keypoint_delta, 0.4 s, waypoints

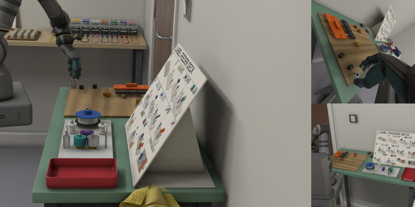R -283 481 1876, 0 100 0, 51 0 -86, 33, tips 12 17 104, 21 63 106, 5 62 105. Base. Camera 541, 1 29 96, 100 -5 0

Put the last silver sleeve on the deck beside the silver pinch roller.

R500516499505500491493500511t501505500i499493499m500496500 B500500500
